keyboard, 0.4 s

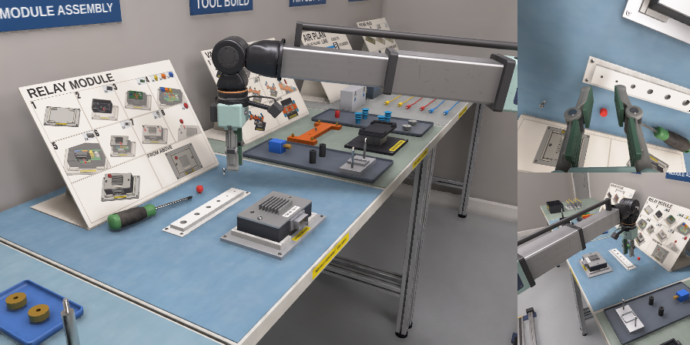R -55 360 981, 0 100 0, -19 0 -98, 27. Camera 446, 0 37 93, 100 1 0

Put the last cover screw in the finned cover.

> a13 f2 w48 q38
